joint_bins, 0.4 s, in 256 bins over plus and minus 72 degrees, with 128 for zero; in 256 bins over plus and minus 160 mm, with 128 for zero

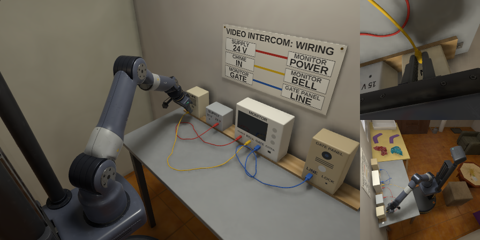R joints -27 58 62 -22 36 42, 677 258 60, 48 0 -88, 1 100 0, 11. Torso joints 472. Base. Camera -36 -611 768, 49 66 -56, 77 -64 -8

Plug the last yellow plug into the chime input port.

129 130 124 130 130 125 1 128 128 128 128
